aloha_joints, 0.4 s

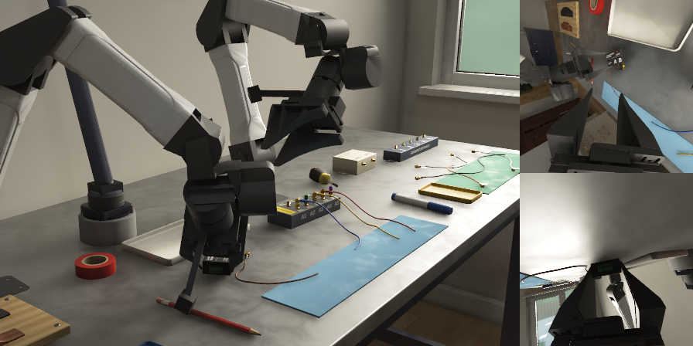R joints 42 24 106 46 40 -82, 262 19 16, -48 60 -64, -80 -59 4, 44. L joints 0 -19 122 66 43 8, 241 173 166, 13 -73 -67, 0 68 -73, 45. Camera 920 -606 417, -65 71 -27, 74 67 0
[-0.006, -0.325, 2.127, 1.148, 0.754, 0.136, 0.60, 0.730, 0.425, 1.847, 0.800, 0.698, -1.423, 0.59]

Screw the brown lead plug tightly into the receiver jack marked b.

[-0.006, -0.325, 2.127, 1.148, 0.754, 0.136, 0.60, 0.730, 0.426, 1.847, 0.799, 0.697, -1.419, 0.81]
